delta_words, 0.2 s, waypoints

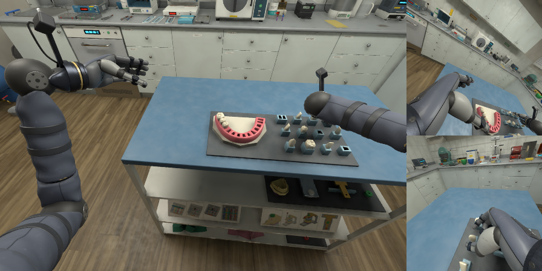R 446 450 559, 6 74 67, 100 0 -9, 18, tips 15 24 124, 15 70 126, 6 43 74, -10 40 66, -22 39 59. L -159 235 454, 92 35 17, 20 -5 -98, 96, tips 15 12 123, 21 -106 124, 4 -106 125, -13 -107 122, -28 -104 102. Camera 524, 0 72 69, 100 0 0

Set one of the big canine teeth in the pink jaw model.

R left 1 down 24 tipaway 0 close 8t500505500i500492500m500500500l501500500 L right 0 tipaway 0
